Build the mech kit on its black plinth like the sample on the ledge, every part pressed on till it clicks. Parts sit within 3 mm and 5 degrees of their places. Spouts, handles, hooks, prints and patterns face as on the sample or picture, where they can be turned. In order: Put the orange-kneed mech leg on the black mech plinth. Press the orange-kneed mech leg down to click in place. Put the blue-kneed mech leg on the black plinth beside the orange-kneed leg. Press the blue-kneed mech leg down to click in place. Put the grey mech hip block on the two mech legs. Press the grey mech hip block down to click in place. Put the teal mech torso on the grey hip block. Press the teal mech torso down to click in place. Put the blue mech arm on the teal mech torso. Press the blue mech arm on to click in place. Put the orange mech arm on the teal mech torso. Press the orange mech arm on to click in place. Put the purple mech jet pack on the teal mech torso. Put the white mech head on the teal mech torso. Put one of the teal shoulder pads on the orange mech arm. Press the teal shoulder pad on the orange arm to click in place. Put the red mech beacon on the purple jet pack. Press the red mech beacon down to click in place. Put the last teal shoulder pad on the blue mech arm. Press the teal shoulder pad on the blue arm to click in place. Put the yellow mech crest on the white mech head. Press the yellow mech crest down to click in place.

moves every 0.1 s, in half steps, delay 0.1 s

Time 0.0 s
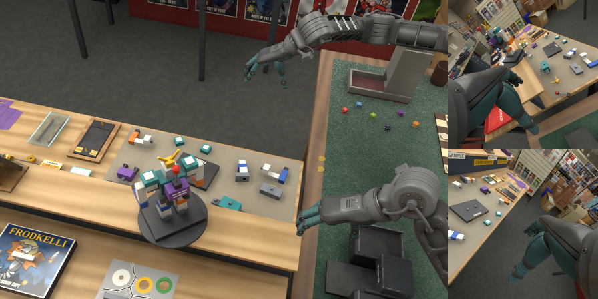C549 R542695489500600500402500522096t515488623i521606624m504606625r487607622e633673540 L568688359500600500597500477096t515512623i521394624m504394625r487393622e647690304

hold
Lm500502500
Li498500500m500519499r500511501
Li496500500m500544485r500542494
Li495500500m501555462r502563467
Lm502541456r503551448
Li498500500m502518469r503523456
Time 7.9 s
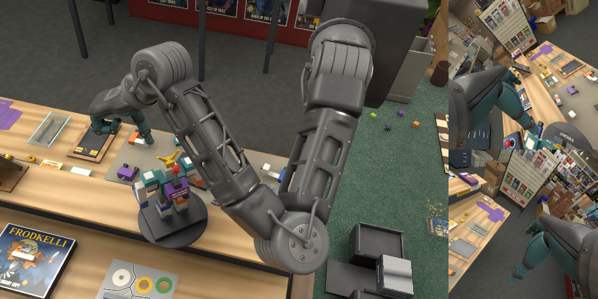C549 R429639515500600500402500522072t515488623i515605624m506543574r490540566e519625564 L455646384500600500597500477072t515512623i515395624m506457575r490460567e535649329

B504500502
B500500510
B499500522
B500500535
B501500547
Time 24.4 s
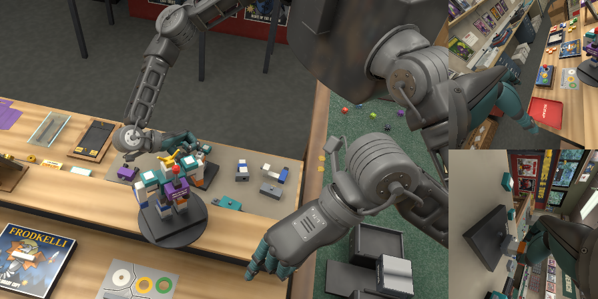C549 R493728437580550467538500592012t515528624i515566625m506545563r490542556e474658501 L531647320500600500589500547072t515512623i515395624m506457575r490460567e627649330

R500508500
hold
hold
hold
R500500500t501508498i501492498
Rt499500500i500499500
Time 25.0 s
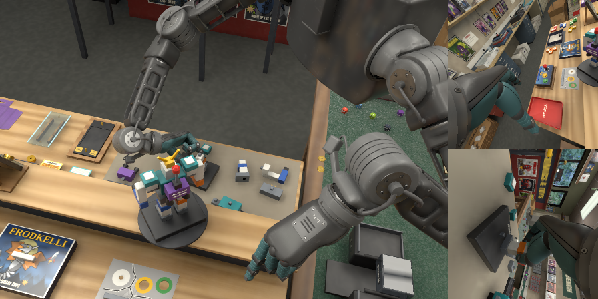C549 R493729437580550467538500592012t515528624i515566625m506545563r490542556e474659500 L531647320500600500589500547072t515512623i515395624m506457575r490460567e627649330

Rt500498500i500502500
Rt500496500i500504500
Rt500493500i500507500m500499503r500499502
Rt500493500m500499506r500499505
Ri500503500r500498506
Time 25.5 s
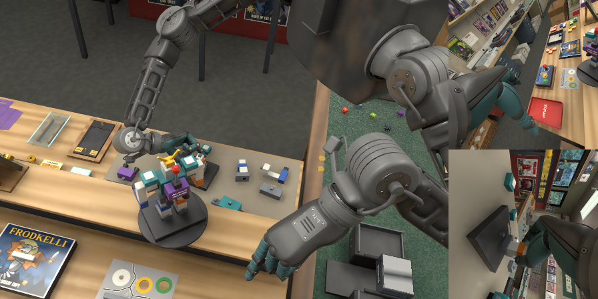C549 R493729437580550467538500592021t514522624i515573625m506544564r490542557e474659500 L531647320500600500589500547072t515512623i515395624m506457575r490460567e627649330

Rm500500506r500499506
Rt501500500m500500506r500499505
hold
R500494500r500500502
R500482500m500500501
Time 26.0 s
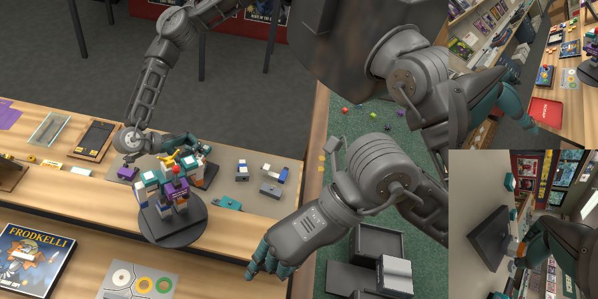C549 R493729437580550467538500592024t515519624i515574625m506543573r490540565e474659500 L531647320500600500589500547072t515512623i515395624m506457575r490460567e627649330

R499470498504504505500m500500501
R499460498512510511500
R497460497521516519500
R495470494530522527500
R494480492535528533500
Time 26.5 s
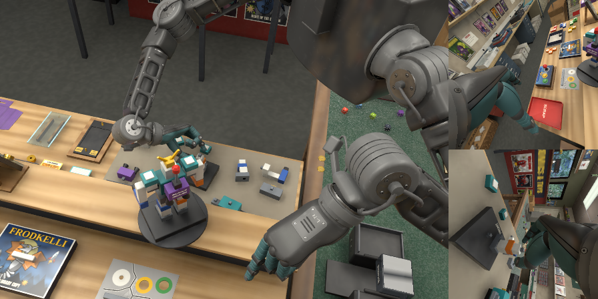C549 R493721436571562467546494589024t515520624i515574625m506543574r490540566e471655505 L531647320500600500589500547072t515512623i515395624m506457575r490460567e627649330

R495484491536528535500
R495486491538528533500
R494488489538528533500
R494488489538530533500
R495488488536530535500
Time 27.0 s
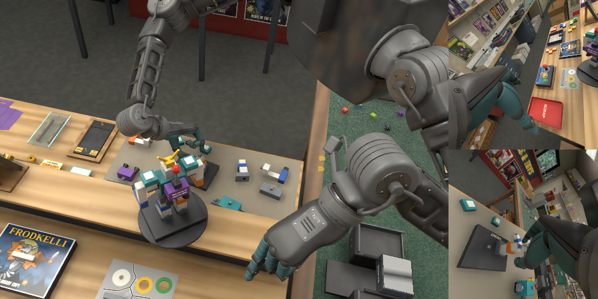C549 R490718435540589478570485570024t515520624i515574625m506543574r490540566e468649507 L531647320500600500589500547072t515512623i515395624m506457575r490460567e627649330

R495490488534528532500
R497494490533524530500
R498498491528520524500
R498500494521516519500
R499502498513510513500
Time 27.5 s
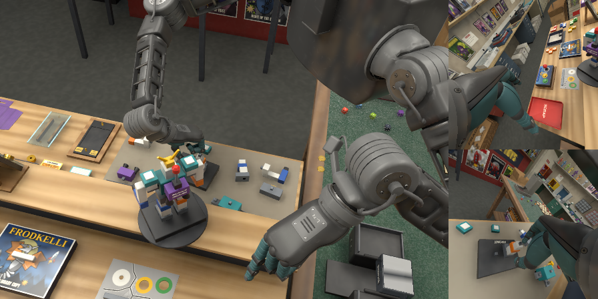C549 R488717433513599500586489549024t515520624i515574625m506543574r490540566e466644501 L531647320500600500589500547072t515512623i515395624m506457575r490460567e627649330

R500502500
hold
hold
R501502502
R504504502
R503506500
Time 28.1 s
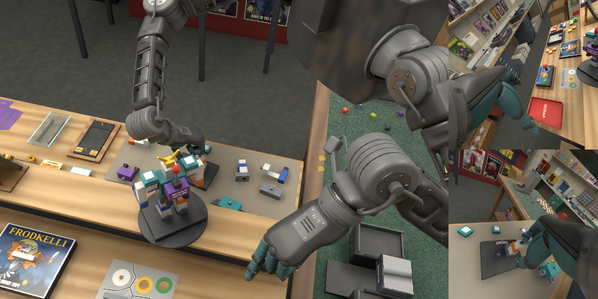C549 R488718433509600503588491546024t515520624i515574625m506543574r490540566e466643499 L531647320500600500589500547072t515512623i515395624m506457575r490460567e627649330

R500508500
R501510502
R503516503
R504522505
R505526506
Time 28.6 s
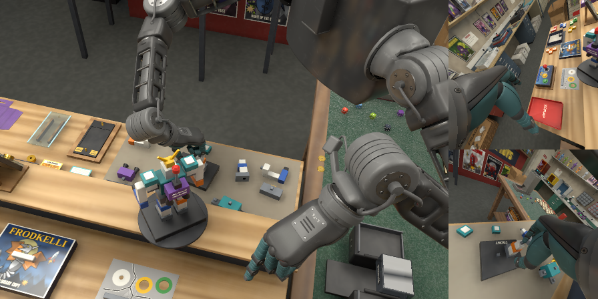C549 R488718433510599503588490546025t515520624i514576625m506543574r490540566e466644499 L531647320500600500589500547072t515512623i515395624m506457575r490460567e627649330

R505526506i501498501
Ri502496501
hold
hold
R504530507i502495501
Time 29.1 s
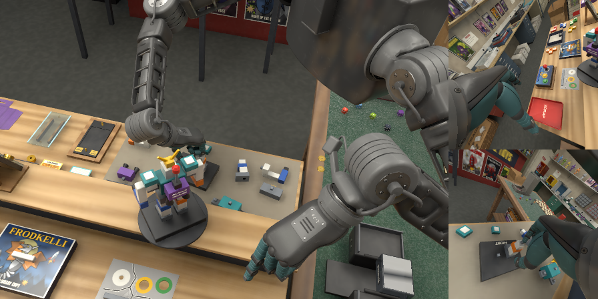C549 R488719433511599504588488546025t515520624i515576625m506543574r490540566e466644499 L531647320500600500589500547072t515512623i515395624m506457575r490460567e627649330

R504534507
R503538510
R503542510
Ri502496501
hold
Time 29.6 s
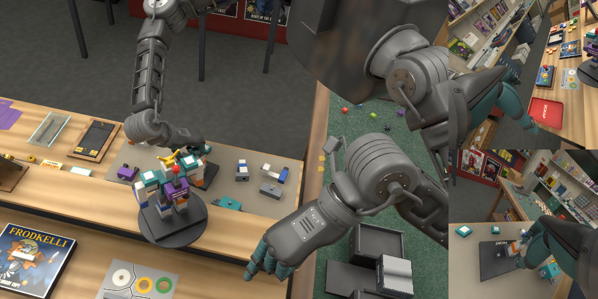C549 R488719433513599504588487546025t515520624i514575625m506543574r490540566e467645499 L531646320500600500589500547072t515512623i515395624m506457575r490460567e627649330

R506542511499500508500
Ri502495502
R506540511
R505532509i502494502
R505522506
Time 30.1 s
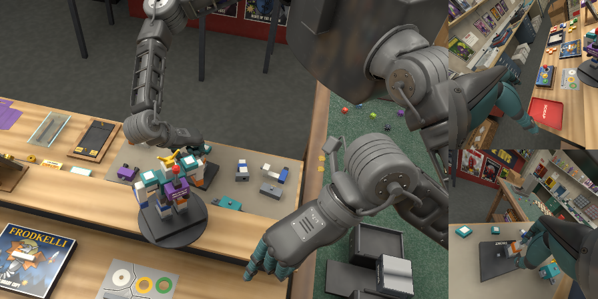C549 R488719433513599505588486546025t515520624i514575626m506543574r490540566e467645499 L531647320500600500589500547072t515512623i515395624m506457575r490460567e627649330

R505508503i503494500
R504494502
R501482502i502497499e492480509
R500470500i500501499
R499478498i498504499
